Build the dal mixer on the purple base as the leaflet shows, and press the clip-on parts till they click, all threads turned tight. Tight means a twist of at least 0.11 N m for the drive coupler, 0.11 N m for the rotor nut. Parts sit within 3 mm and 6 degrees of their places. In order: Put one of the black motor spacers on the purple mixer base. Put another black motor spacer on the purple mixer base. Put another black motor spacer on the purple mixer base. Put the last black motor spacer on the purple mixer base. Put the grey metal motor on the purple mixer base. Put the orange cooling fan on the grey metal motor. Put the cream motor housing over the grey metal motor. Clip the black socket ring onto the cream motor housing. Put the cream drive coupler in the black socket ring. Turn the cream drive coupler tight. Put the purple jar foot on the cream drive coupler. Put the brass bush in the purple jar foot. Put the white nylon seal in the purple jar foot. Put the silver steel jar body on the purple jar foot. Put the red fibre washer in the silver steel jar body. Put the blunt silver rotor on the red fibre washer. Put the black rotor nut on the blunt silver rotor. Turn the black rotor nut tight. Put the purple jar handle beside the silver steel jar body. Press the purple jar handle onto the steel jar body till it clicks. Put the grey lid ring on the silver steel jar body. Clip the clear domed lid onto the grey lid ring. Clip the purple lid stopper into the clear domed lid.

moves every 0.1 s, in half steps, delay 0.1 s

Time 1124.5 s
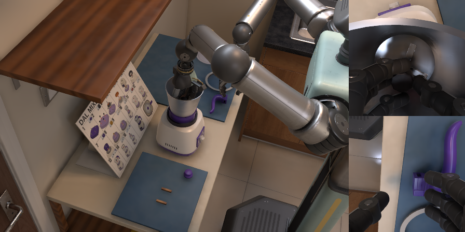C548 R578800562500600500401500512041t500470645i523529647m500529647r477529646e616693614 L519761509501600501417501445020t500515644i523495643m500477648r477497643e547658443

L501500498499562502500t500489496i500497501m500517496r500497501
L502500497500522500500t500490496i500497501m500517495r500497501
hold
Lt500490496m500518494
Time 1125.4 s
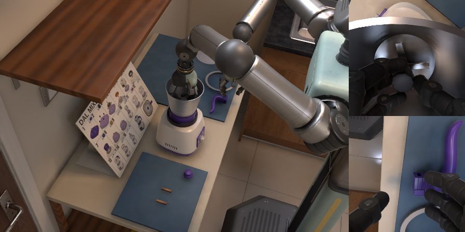C548 R578800562500600500401500512041t500470645i523529647m500529647r477529646e616693614 L519761509501600500401501483020t500515644i523492644m500477647r477494644e547658444

L502508497499534502500
L502508497499534502500
L501508496500534500500
L501508496500536500500
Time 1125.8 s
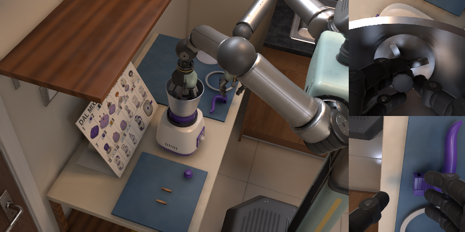C548 R578800562500600500401500512041t500470645i523529647m500529647r477529646e616693614 L519761510500600500400500508020t500515644i523492644m500477647r477494644e549657445

L502508497500536500500
L502508497500536500500t500489496m500519495
L501508496500534500500
L501508496500534500500
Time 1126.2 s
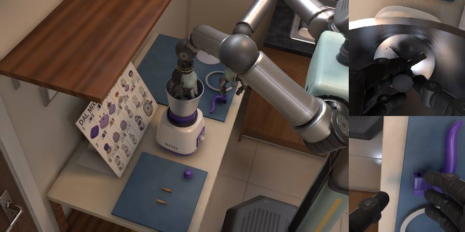C548 R578800562500600500401500512041t500470645i523529647m500529647r477529646e616693614 L519761510501600500405501531020t500515644i523492644m500477647r477494644e549655446

L502508497500534500500
L502510497502536501500
L501508496500536503500
L501508496499536502500
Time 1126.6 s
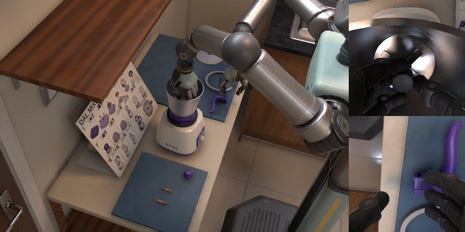C548 R578800562500600500401500512041t500470645i523529647m500529647r477529646e616693614 L520761510500600501418500557020t500515644i523492644m500477647r477494644e551654447

L501508496500536500500
L501508496500536500500
L502510494500534500500
L502508494500534500500
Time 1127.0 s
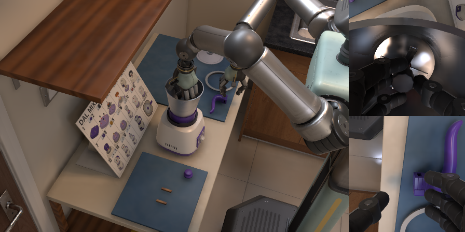C548 R578800562500600500401500512041t500470645i523529647m500529647r477529646e616693614 L520761510500600500435500576020t500515644i523492644m500477647r477494644e553652449

L501508496500534500500
L501508496500536500500
L502508494502536501500
L502508494502536501500
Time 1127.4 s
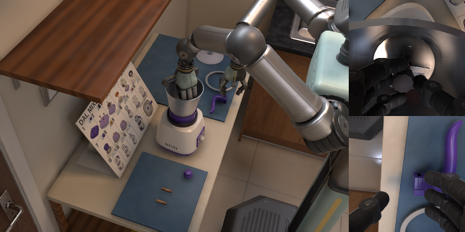C548 R578800562500600500401500512041t500470645i523529647m500529647r477529646e616693614 L520761511501600500454500589020t500515644i523492644m500477647r477494644e554651450

L502508494500536500500
L502508497500534500500
L502508497500526500500
L502508494500518500500t500490496m500519494
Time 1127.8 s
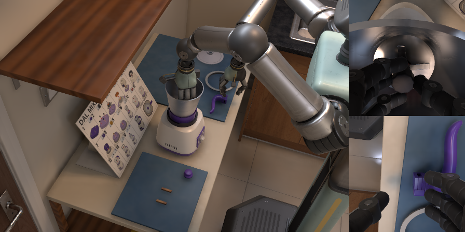C548 R578800562500600500401500512041t500470645i523529647m500529647r477529646e616693614 L520761511500600500476500597020t500515644i523492644m500477648r477494644e555650450

L502508494500514500500
L502510494500512500500
L501508496500512500500
L501508496500514500500t500489496i500501500m500519494r500501500
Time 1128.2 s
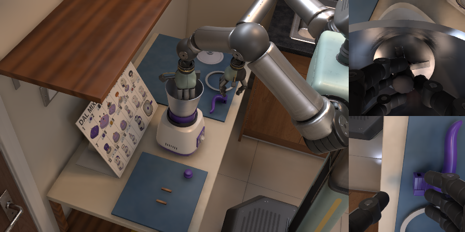C548 R578800562500600500401500512041t500470645i523529647m500529647r477529646e616693614 L520761511500600500487500599021t500516644i523492644m500477647r477494644e556650451

L502508497500514500500t500487495m500520493
L503508495500514500500i500501499r500501499
L503508495500512500500
L503508495500512500500
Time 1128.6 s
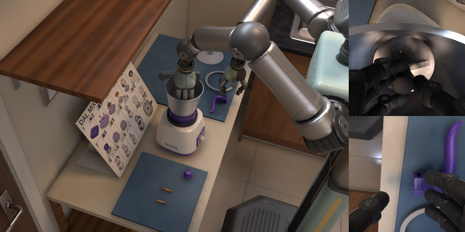C548 R578800562500600500401500512041t500470645i523529647m500529647r477529646e616693614 L520762511500600500495500600020t500515644i523493644m500477647r477495643e557649451

L503508495500514500500
L503508495500514500500m500521493
L501498496500498500500t500487495
hold
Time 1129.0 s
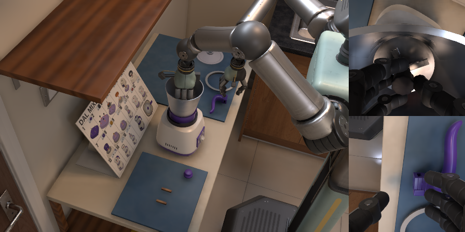C548 R578800562500600500401500512041t500470645i523529647m500529647r477529646e616693614 L520762511500600500502500600020t500515644i523493643m500477647r477495643e557649452

hold
L502500497
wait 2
L502504497500508500500
L505508496500514500500
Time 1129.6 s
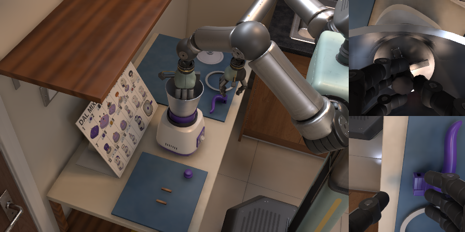C548 R578800562500600500401500512041t500470645i523529647m500529647r477529646e616693614 L520761511500600500499500600020t500515644i523493643m500477648r477495643e557649452

L505508496500512500500
hold
hold
L502506497
